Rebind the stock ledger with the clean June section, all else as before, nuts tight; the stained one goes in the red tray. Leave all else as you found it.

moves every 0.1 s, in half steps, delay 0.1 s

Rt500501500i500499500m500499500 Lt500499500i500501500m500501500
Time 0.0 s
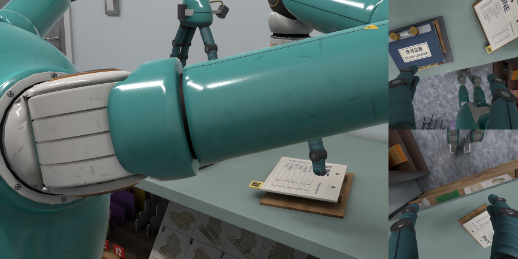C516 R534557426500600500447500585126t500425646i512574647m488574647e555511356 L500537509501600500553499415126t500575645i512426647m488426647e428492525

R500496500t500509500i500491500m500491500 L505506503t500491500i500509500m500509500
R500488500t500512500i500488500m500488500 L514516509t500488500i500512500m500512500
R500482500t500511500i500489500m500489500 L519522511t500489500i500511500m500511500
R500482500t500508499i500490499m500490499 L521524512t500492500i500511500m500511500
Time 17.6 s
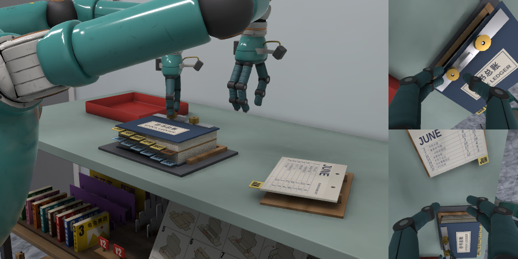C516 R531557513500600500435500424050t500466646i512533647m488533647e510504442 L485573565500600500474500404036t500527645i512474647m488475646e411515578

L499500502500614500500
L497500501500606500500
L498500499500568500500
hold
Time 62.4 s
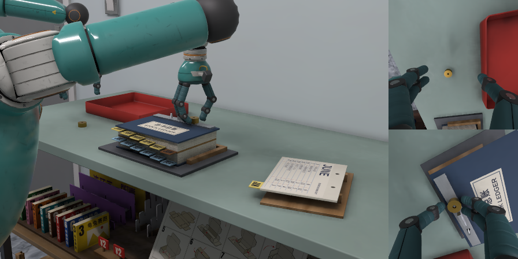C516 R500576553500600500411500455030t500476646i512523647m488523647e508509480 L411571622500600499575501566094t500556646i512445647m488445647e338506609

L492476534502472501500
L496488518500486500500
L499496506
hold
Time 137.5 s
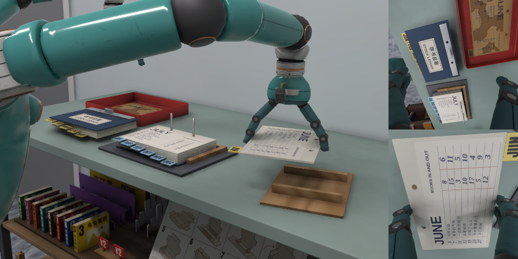C516 R545574501500600499406500534126t500417641i512582642m488582642e499505444 L441551606500600500582500557126t500588637i512413638m488412638e368500619

R411478568502462501500e494476513
R408490571501452503500e495480524
R404498573499446502500e496486531
R403502575500444500500e496488540
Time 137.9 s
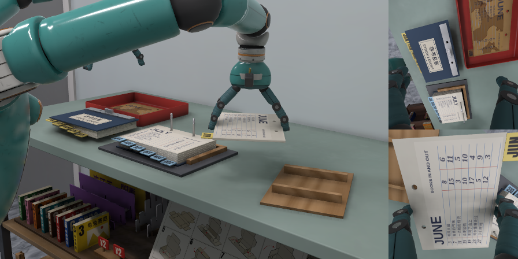C516 R525571516500600499400500501126t500417641i512582642m488582642e497501448 L441551606500600500582500557126t500588637i512413638m488412638e368500619

R403500575502444501500
R404500573501444503500
R404498573500444500500
R404502573500444500500
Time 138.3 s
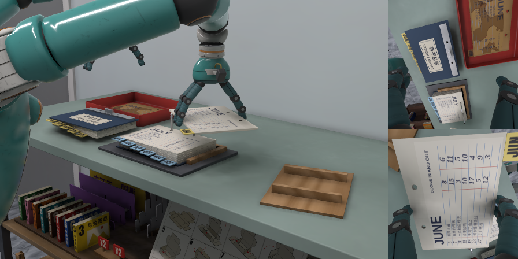C516 R504571531500600499408500460126t500417641i512582642m488582642e496500459 L441551606500600500582500557126t500588637i512413638m488412638e368500619

R404502573501444503500
R415502565501450503500
R429502554500458500500
R451506536500472500500e486498542
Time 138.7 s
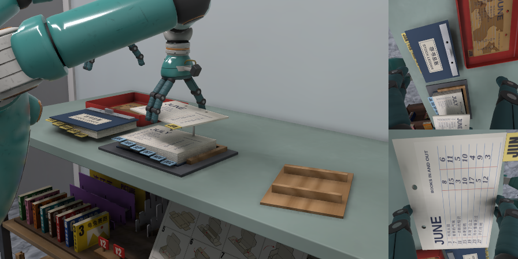C516 R486572545500600499429500429126t500417641i512582642m488582642e493500473 L441551606500600500582500557126t500588637i512413638m488412638e368500619

R472512522502484501500
R489510508502494501500
hold
hold
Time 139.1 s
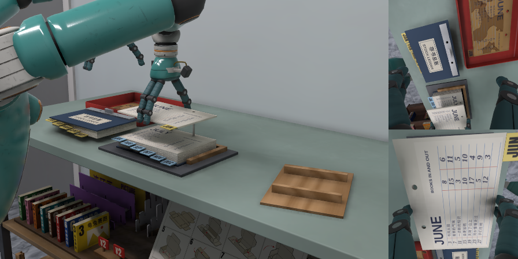C516 R482573548500600500435500424126t500417641i512582642m488582642e492501476 L441551606500600500582500557126t500588637i512413638m488412638e368500619

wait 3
Ri500496502
hold
hold
R499508502499500497500
R498516504497500496500
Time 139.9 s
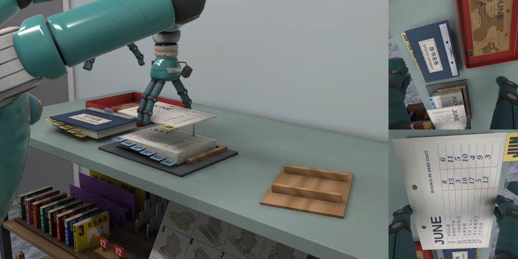C516 R482574548500600500434500425126t500417641i512582642m488582641e492501476 L441551606500600500582500557126t500588637i512413638m488412638e368500619

R499520502
R500518500498500499500
R500518500
R499516502
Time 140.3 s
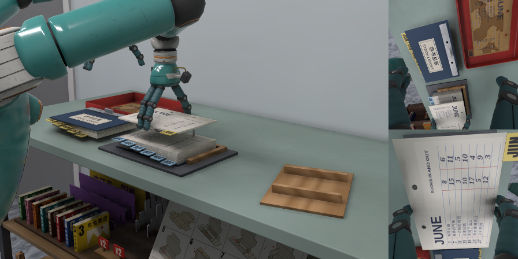C516 R482578548501600498434499424126t500417641i512582642m488582641e492503478 L441551606500600500582500557126t500588637i512413638m488412638e368500619

hold
R500502500
hold
hold
R500514500
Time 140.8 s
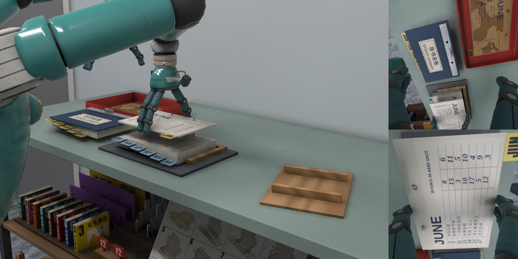C516 R482579548502600498434500424126t500417641i512582642m488582641e492503478 L441551606500600500582500557126t500588637i512413638m488412638e368500619

R500528500
R500536500
R500534500
R500528500
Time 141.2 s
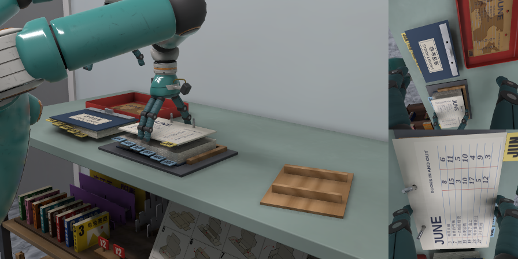C516 R482586549501600498434500425126t500417641i512582642m488582641e493507479 L441551606500600500582500557126t500588637i512413638m488412638e368500619

R500522500
R500510500
hold
hold
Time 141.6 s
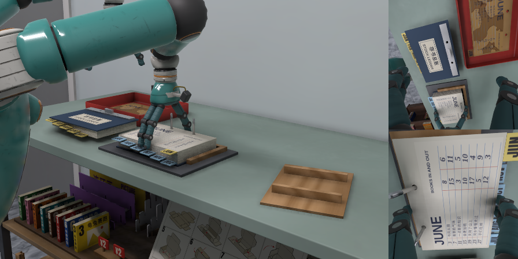C516 R482589548502600498434500425126t500417640i512583642m488583641e493508479 L441551606500600500582500557126t500588637i512413638m488412638e368500619

R500500500t500505502i500497501m500496502
Rt500502501i500499501m500499501
Rt500499499i500501499m500501499
Rt500498499i500502499m500502499
Rt500496498i500503498m500503498
Rt500495497i500504497m500504497
Rt500496497i500505496m500504497
hold
Rt500498499m500502499
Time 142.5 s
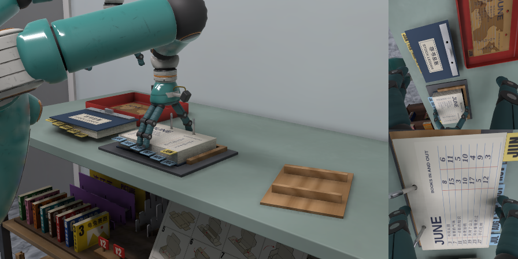C516 R482589548501600498434500425126t500411637i512588638m488587638e493508479 L441551606500600500582500557126t500588637i512413638m488412638e368500619

Rt500499499
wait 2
R500496500
R500482500
R500464500
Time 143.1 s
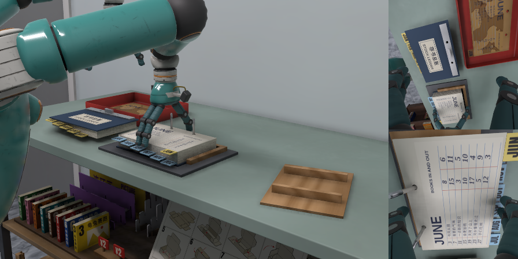C516 R482588548501600498434500425126t500410636i512589637m488589637e493508479 L441551606500600500582500557126t500588637i512413638m488412638e368500619

R500448500
R500438500
R500444500
R500458500
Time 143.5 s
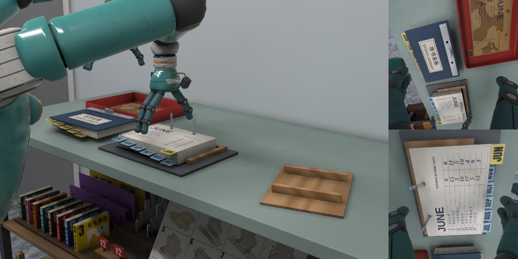C516 R482577549502600499434500424126t500410636i512589637m488589637e492502477 L441551606500600500582500557126t500588637i512413638m488412638e368500619

R500478500
hold
hold
R500500500
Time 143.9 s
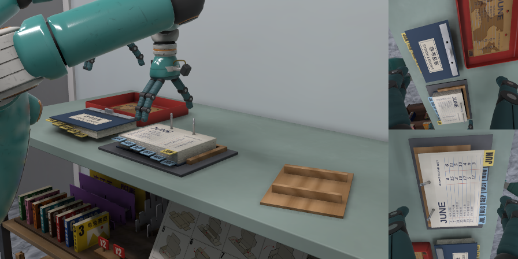C516 R482573548502600498434500425126t500410636i512589637m488589637e492501477 L441551606500600500582500557126t500588637i512413638m488412638e368500619

R498498499502500501500t500502502i500496503m500496503 L499500502498500499500t500495503i500505503m500505503
R491492505508502506500t500510507i500488508m500488508e503492488 L490506506492502494500t500487508i500512508m500513508
R482486509517504515500t500511507i500488508m500488508 L479514512482504487500i500512508
R470476516529508523500t500512507i500487507m500487506 L465524521470504479500t500489505i500512505m500512505
R460468523538512532500t500510505i500487504m500487504 L456532525460506472500t500491502i500515503m500512503
